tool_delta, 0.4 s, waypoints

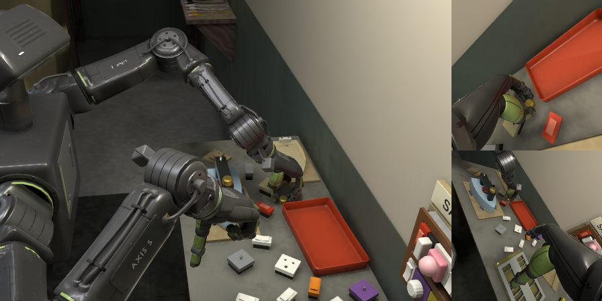R 9 570 591, 0 100 0, 72 0 70, 96, tips 15 -12 123, 23 106 124, 6 106 125, -10 40 66, -21 39 60. L 165 764 955, -1 100 0, -97 -1 -25, 18, tips 14 -28 125, 25 -61 126, 6 -62 124, -10 -43 56, -22 -42 51. Base. Camera 782, 1 55 84, 100 -3 0

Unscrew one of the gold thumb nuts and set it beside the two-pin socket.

R500500500t500500500i500500500m500500500r500500500l500500500 L500500460500500500520t500507500i499487499m500490500r500502505l500502505 B500500500
